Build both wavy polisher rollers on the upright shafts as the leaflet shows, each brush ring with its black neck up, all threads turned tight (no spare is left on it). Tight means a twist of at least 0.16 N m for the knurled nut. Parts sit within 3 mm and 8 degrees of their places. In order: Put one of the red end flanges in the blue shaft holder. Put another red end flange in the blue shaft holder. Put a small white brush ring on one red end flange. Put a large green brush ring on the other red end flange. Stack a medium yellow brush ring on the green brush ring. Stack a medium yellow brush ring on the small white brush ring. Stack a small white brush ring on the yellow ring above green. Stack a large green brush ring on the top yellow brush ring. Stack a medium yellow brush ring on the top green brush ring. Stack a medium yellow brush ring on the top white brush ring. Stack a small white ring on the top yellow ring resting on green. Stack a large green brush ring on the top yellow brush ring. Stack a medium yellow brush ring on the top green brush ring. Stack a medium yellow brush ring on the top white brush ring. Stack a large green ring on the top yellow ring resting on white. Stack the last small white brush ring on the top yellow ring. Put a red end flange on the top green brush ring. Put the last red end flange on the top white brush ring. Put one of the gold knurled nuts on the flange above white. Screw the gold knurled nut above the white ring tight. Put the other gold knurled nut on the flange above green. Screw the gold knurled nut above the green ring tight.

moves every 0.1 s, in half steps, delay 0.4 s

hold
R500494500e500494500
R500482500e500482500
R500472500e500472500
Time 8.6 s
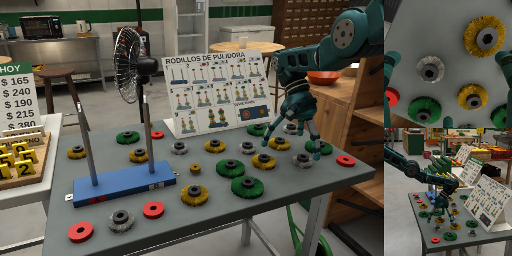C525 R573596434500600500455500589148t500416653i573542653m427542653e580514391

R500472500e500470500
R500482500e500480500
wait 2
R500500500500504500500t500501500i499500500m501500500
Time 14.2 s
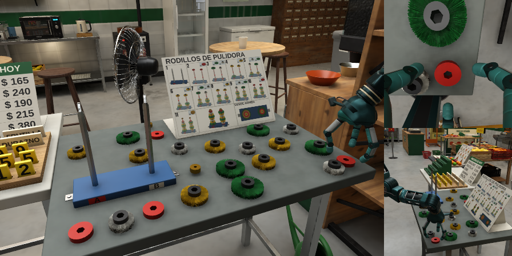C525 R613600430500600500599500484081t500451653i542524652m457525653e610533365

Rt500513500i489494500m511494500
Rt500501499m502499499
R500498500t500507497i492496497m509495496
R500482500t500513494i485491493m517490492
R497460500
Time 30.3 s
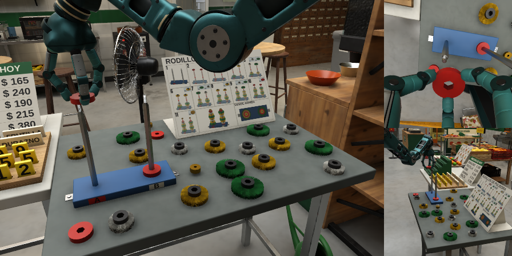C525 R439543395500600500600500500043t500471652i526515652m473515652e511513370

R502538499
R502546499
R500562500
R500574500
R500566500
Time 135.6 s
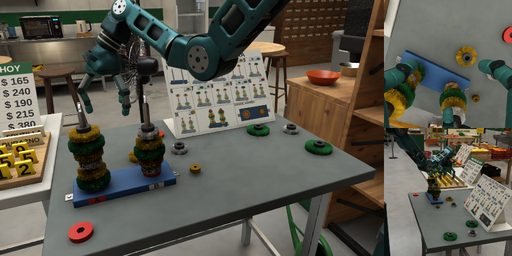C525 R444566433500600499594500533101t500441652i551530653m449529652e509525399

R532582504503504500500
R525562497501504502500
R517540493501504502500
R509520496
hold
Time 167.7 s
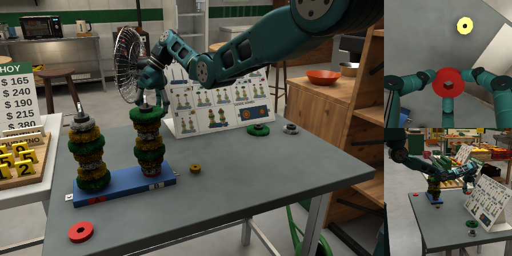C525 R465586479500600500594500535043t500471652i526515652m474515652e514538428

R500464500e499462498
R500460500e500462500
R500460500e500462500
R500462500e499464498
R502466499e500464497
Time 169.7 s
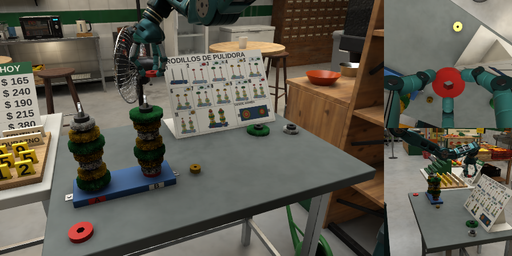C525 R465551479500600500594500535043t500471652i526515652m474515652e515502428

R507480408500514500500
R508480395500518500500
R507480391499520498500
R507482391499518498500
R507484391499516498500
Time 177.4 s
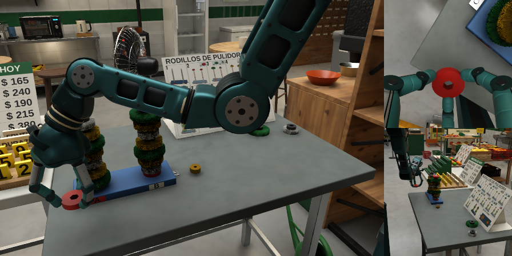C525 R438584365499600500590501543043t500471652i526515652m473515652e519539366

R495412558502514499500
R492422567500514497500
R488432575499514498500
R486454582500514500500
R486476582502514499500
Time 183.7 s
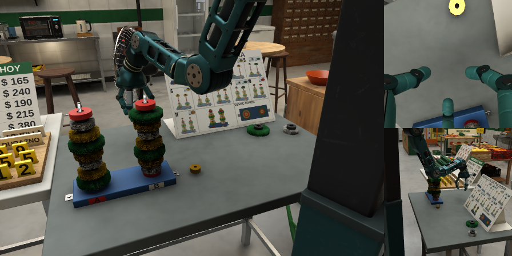C525 R448584470501600499587499450060t500462652i533519653m466519653e509537410

hold
hold
R495512521500504500500
R499520536500508503500
R499528553502512506500
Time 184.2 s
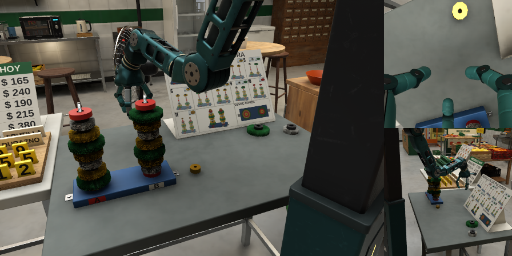C525 R448583470500600500587500450060t500462652i533519653m466519653e506537414

R497536567502514506500
R495540575502516506500
R493540575502516506500
R494532559504512505500
R497520540504508505500
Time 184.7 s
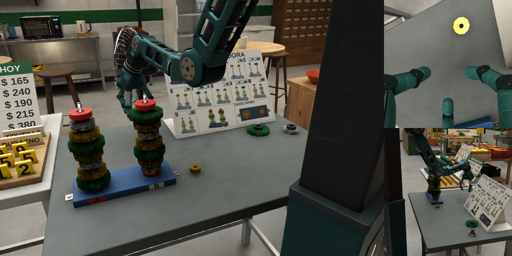C525 R447588480498600500583502444060t500462652i533519653m466519653e505535418

R501510519
R502502506
hold
hold
hold
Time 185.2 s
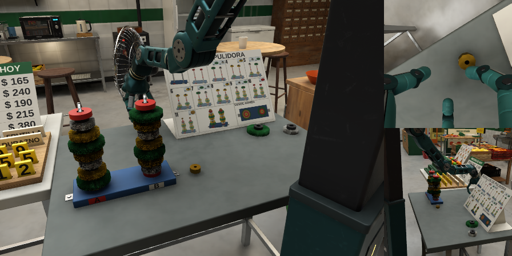C525 R445596494494600501577505436060t500462652i533519653m466519653e500526430

hold
R497508500
R497516500
R497522502
R498522501
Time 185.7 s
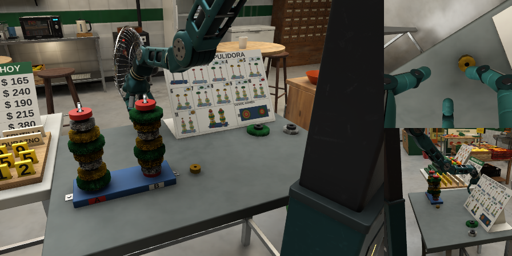C525 R445597495493600502576506436060t500462652i533519653m466519653e500526430

R498520501
R500518500
R500512500
R500508500
hold
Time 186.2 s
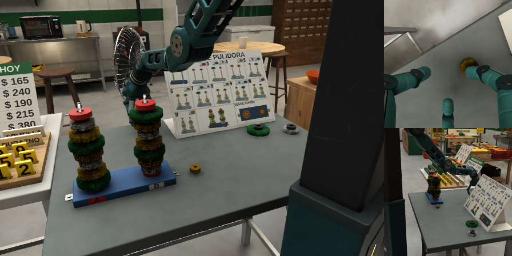C525 R445601495493600502576506436060t500462652i533519653m466519653e499524432

R499508498
R496508495
R493508490
R487508485
R483508480
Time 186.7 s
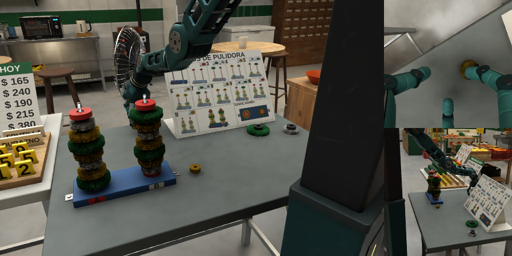C525 R445603496493600502576507436060t500462652i533519652m466519653e497522433

R482508476
R482508476
R485508479i497498500
R489508485
R493504490i496498500
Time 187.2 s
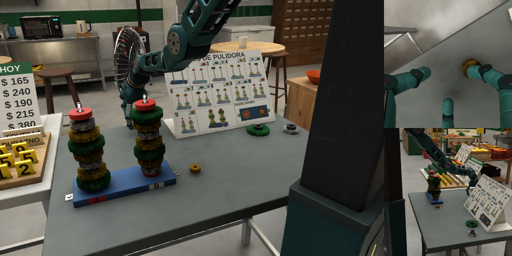C525 R442603494494600503576507436062t500462652i535520652m466519653e496522432

R497498492i496498501
R499486496i496498501
R500476497
R500480500i500500499
Ri502501499
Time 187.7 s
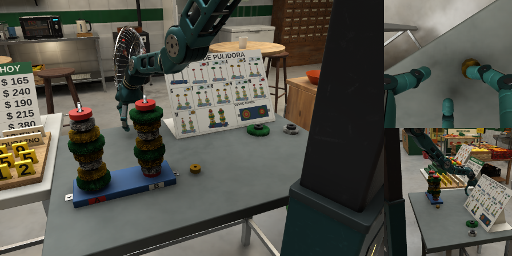C525 R439603490494600502576506436061t500462652i534520652m466519653e495523430

hold
hold
hold
hold
R500484500499498498500
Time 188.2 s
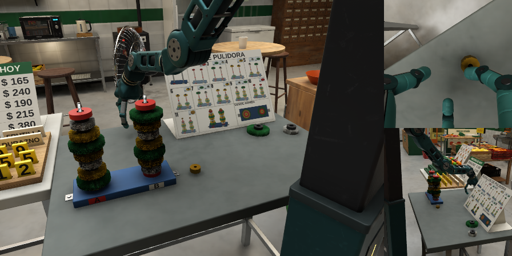C525 R439600490493600502576506436059t500462652i532519652m466519653e497525428

R499466498499494496500
R498450497500490493500
R496442495499486491500
R498448497497488492500
R498462497498492494500
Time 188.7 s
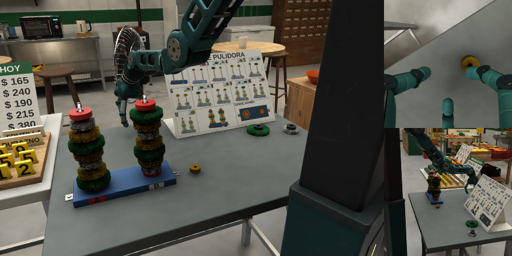C525 R439597490494600501577505436060t500462652i533519652m466519653e497525428

R499482498
R498494501
hold
hold
R511516505500502500500t500498500i502501500m499501499
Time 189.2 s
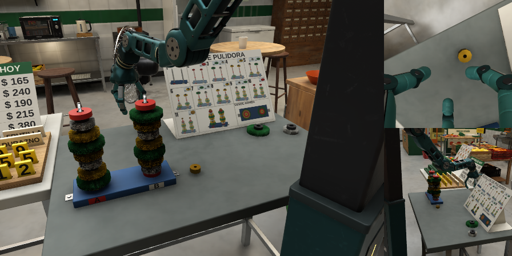C525 R439585489500600500583500444060t500462652i533519652m466519653e496525428

R524534510500504500500
R538552515500508500500t500498500
R543562518500510500500
R538556515500510500500
R525540511501508502500
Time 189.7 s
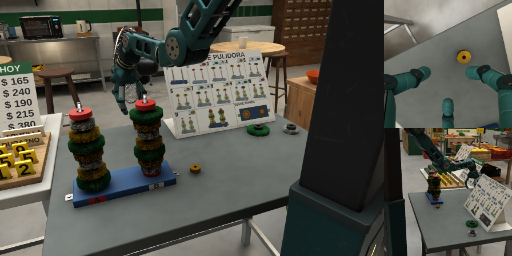C525 R440587490500600500582500443061t500461652i534520652m466520653e496525429

R514520505
R504506499500502500500
hold
hold
R498516501t500503500i498499500m502499500
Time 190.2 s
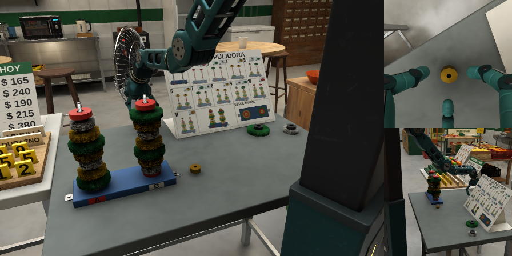C525 R449600493500600500578500437064t500460652i535520652m465520652e500525430

R498534501t500508500i493496500m507496500
R497536500t500512500i490494500m510494500
R498526501t500512500i490494500m510494500
R500514500t500512500i490494500m510494500
Rt500512500i490494500m510494500
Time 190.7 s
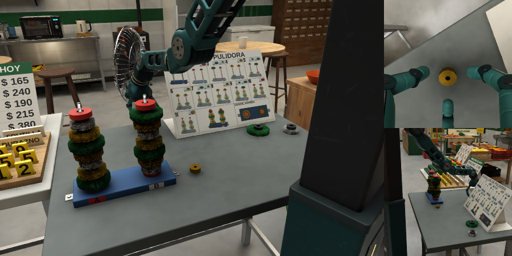C525 R449603493500600500577500437062t500461652i534520652m466520652e499525431

Rt500512500i490494500m510494500
R500496500t500506500i490494500m510494500
R500482500t500503498i496497498m504498498
R500464500500498500500t500509494i488493492m512493492
R496444498500490500500t500515491i481489487m519489487
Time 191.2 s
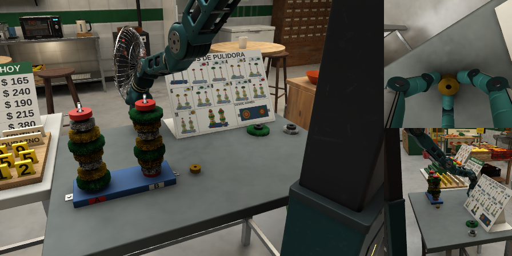C525 R449608493500600500577500437028t500479653i520512653m480512652e497522434

R492432493500480500500t500516492i480488488m520488488
R485430489500472500500i481489489
R477434485500468500500
R470436482500464500500
R466440480499464498500
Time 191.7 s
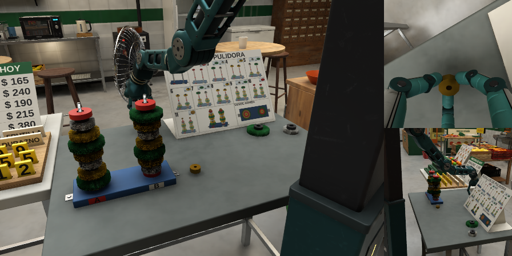C525 R448601493500600500579500439025t500481652i518511652m481511652e500525430

R461442477497464500500
R458444473498464501500
R458444473500464500500
R459448471499464498500
R456448470498466501500
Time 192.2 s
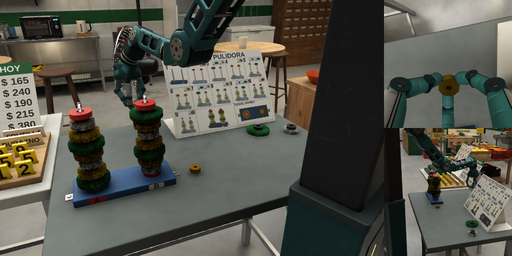C525 R441582488500600501595500468024t500481652i518510652m481511652e498525430

R456452470498466501500
R458454473500466500500
R461458477499470498500
R469468481499478498500
R481480487500484500500
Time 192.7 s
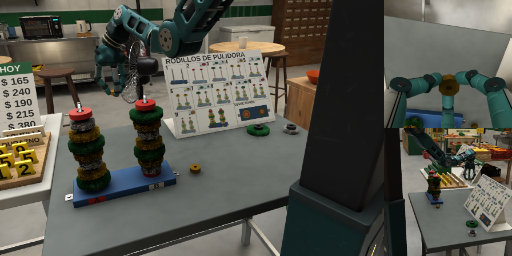C525 R431569481500600500600500498024t500481652i518510652m481511652e492520431

R492490493498492501500
R499496498
hold
hold
B500500501
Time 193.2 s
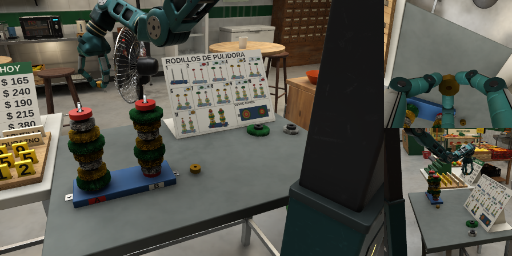C525 R421559475500600500597500523024t500481652i518510652m481511652e485513433

B500500511
B500500528
R498500497 B500500543
B500500547
B500500538
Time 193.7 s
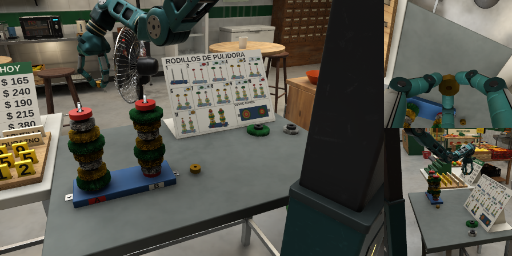C525 R421559475500600500597500523024t500481652i518510652m481511652e484513433

R500498500 B499500519
R503498505 B493500503
B480500498
B465500498
Rt500514493i481490489m520488488 B453500499
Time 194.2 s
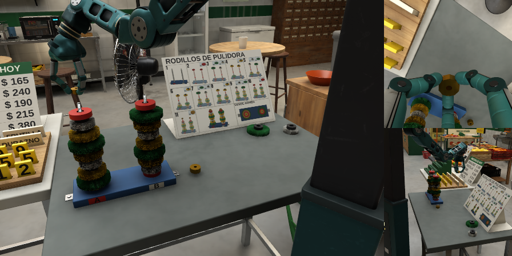C525 R408559457500600500593500536024t500481652i518510652m481511652e477513424

Ri481490489 B445500499
Ri481490489 B441500500
Ri481491489m520488488 B442500500
Ri481491489m520488488 B447500500
Ri481491490m520488488 B458500500
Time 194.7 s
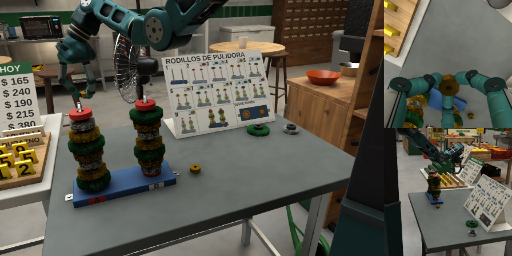C525 R420559448500600499593500536024t500481652i518510652m481511652e487513416

Ri481491490m520488488 B471500500
Ri481491490m520488488 B486500500
Ri481491490m520488488
Ri481491490m520488488
Ri481491490m520488488
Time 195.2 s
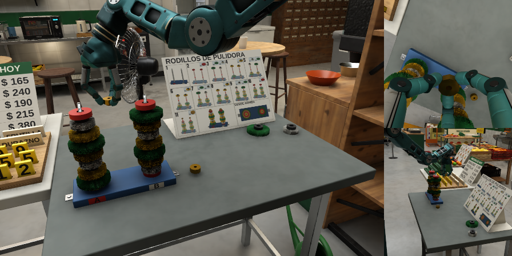C525 R443558429500600500593500536024t500481652i518510652m481511652e509513398

Ri481491490m520488488
Ri481491490m520488488
Ri481491490m520488488
Ri481491490m520488488
Ri481491490m520488488
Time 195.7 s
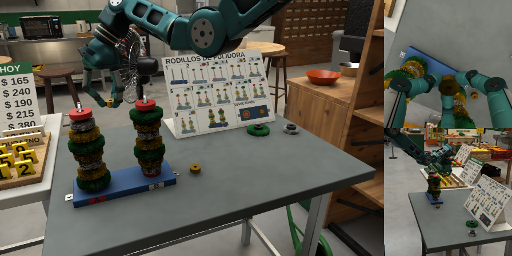C525 R443560429500600500593500536024t500481652i518510652m481511652e511513395

Ri481491490m520488488
Ri481491490m520488488
R501490493500494500500i481491490m520488488
R500480484500488500500i481491490m520488488
R495466473500480500500i481491490m520488488
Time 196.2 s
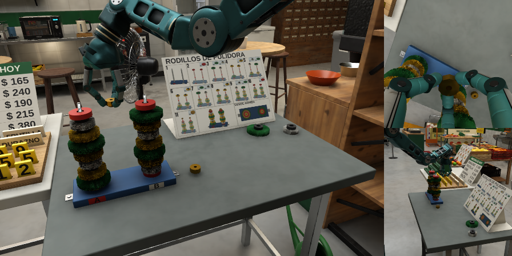C525 R443559429500600500593500536024t500481652i518510652m481511652e511513396

R493458465500472500500i481491490m520487488
R491452457500466500500i481491490
R490450448500464500500i481491490m520487488
R490452444500464500500i481491490
R489458442500464500500i481491490m520487488
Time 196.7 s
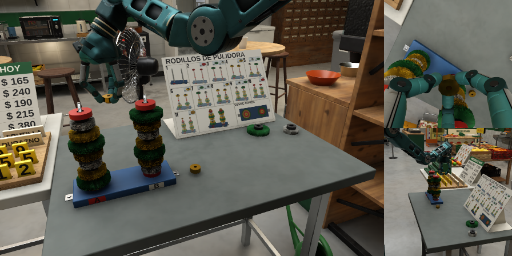C525 R443554425500600500589500546024t500481652i518510652m481511652e510512395

R489470442499464498500i481491490m520487488
R488480443499466498500t499514494i481491490m520487488
R490490456499474498500i481491490m520487488
R493496470498484501500i481492490m520487488
R498498483498492501500i481492490m520487487
